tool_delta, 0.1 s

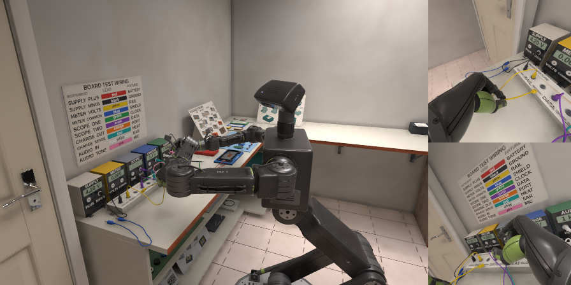R -220 473 1269, -65 30 -70, -76 -36 55, 12, tips 15 27 124, 15 66 126, 7 43 74, -10 40 66, -21 39 59. L -244 546 1062, -31 87 37, 57 -15 81, 0, tips 17 -40 126, 20 -51 126, 6 -45 63, -10 -43 56, -22 -42 51. Base. Camera 665, -1 32 95, 100 2 0

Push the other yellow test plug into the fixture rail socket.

R500500500500500500501t500500500i500500500m500500500r500500500l500500500 L475504499493501503501t499481493i499517493m500500500r500500500l501501500 B500500500
